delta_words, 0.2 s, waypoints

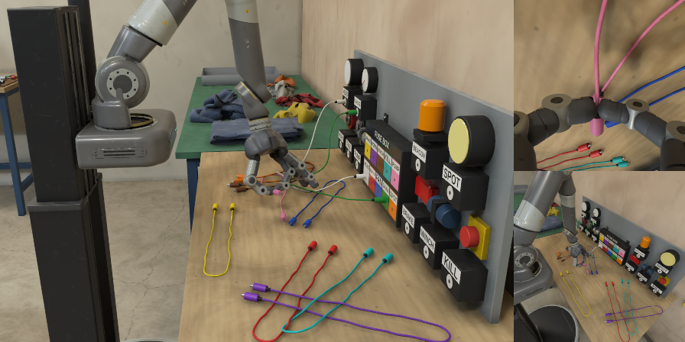R 42 515 1333, 19 94 -27, 89 -6 45, 0, tips 0 -15 157, 30 114 166, 0 9 159, -30 109 168. Base. Camera 573, 0 32 95, 100 1 0

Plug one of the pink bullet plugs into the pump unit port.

R right 12 up 33 away 32 ccw 10 close 1t500508496i500492505m500490495r500492504 B500500500
